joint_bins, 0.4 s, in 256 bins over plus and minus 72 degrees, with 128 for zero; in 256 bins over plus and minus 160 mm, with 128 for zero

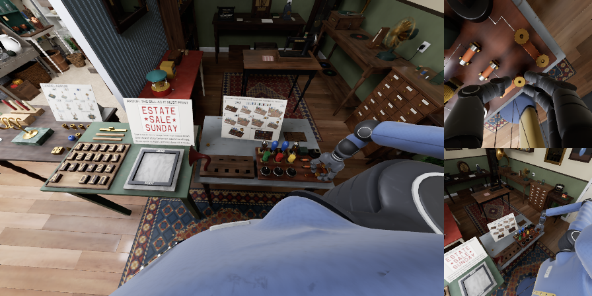R joints 91 107 -125 118 -60 -15 -103, 289 -699 72, -1 1 -100, -94 -33 0, 23, tips 0 -24 177, 15 22 178, -15 22 178. Torso joints 845. Base. Head -20 54. Camera 119 -36 875, 55 -19 -81, -34 -94 -1

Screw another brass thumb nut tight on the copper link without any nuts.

124 127 130 128 129 128 56 39 128 128 128 128 128 128 128 128 128 129 128 128 128 128 128
